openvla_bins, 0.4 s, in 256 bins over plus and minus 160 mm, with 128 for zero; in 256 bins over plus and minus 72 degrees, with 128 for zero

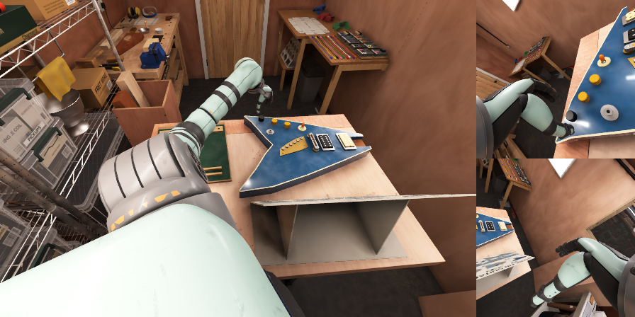R 284 -74 104, 0 66 75, 87 -38 33, 81, tips 13 -10 103, 18 89 104, 3 90 105. L 101 -206 810, 2 65 76, -60 61 -51, 56, tips 12 -5 104, 20 -74 105, 6 -74 106. Base. Head 60 49. Camera 604, 0 -66 -75

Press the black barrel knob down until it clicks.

129 127 129 128 128 128 255 128 128 128 128 128 128 128 128 128 168 131 106 127 134 136 175 128 128 128 128 128 128 128 128 128 128 128 128 128 128
